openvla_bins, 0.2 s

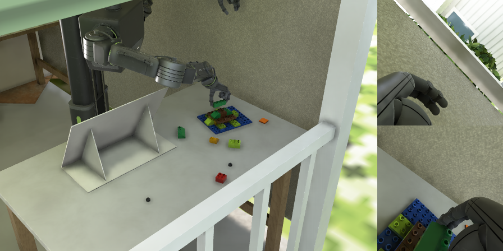R 130 -105 1967, 0 84 54, 85 -28 44, 58, tips 13 6 105, 20 77 107, 5 76 105, -8 35 47, -18 35 43. L 191 -516 2008, 43 86 26, -74 18 65, 37, tips 12 -15 104, 20 -65 105, 5 -64 105, -8 -34 55, -18 -32 50. Base. Camera 1077, 0 -84 -55

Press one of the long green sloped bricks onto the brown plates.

128 132 138 128 128 128 137 128 128 128 128 128 128 128 129 128 128 128 128 128 128 128 128 128 128 128 128 128 119 128 128 128 128 128 128 128 128 128 128 128 128 128 128 128 128 128 128
